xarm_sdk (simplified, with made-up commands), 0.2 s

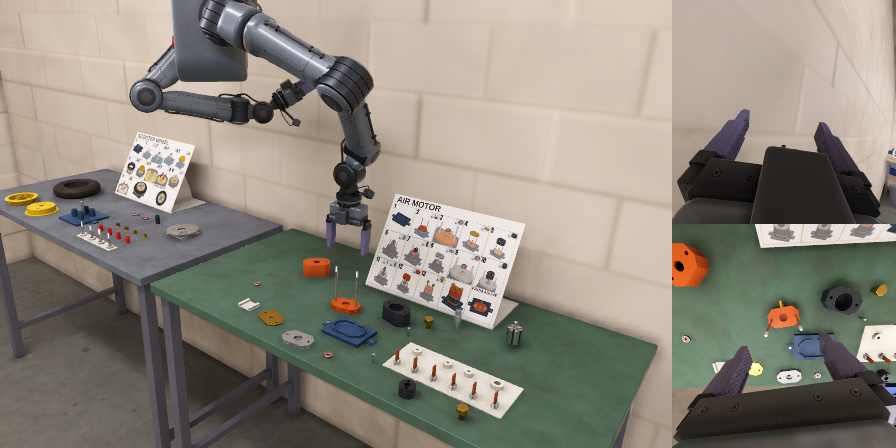R 339 -240 1045, 0 0 -100, 75 -66 0, 94. L 328 232 1445, 86 0 51, 0 -100 0, 94. Base. Camera 14 -1630 1640, 19 92 -35, 98 -20 2
right.set_servo_cartesian([339.3, -240.5, 1045.5, 179.9, -0.2, 48.7])
right.set_gripper_position(850)
left.set_servo_cartesian([328.1, 232.3, 1445.1, -0.1, -59.1, -179.7])
left.set_gripper_position(850)
base.move(0.0, 0.0, 0.0)

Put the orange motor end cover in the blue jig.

right.set_servo_cartesian([338.3, -240.6, 1021.5, 180.0, -0.2, 48.7])
right.set_gripper_position(814)
left.set_servo_cartesian([327.9, 232.7, 1445.1, -0.2, -59.2, -179.6])
